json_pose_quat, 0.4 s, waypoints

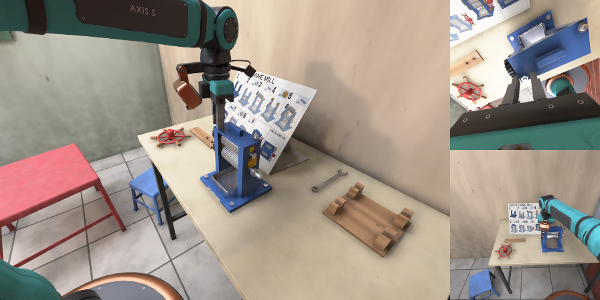R 547 -27 202, 0 0 -100, -55 -83 0, 23. Camera 134 -351 448, 68 50 -54, 58 -81 -1
{"arm": {"position": [0.547, -0.027, 0.202], "rotation": [0.001, -0.957, 0.289, 0.000], "gripper": 0.023}}

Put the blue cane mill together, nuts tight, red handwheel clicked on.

{"arm": {"rotation": [0.000, -0.958, 0.287, 0.000], "gripper": 0.000}}
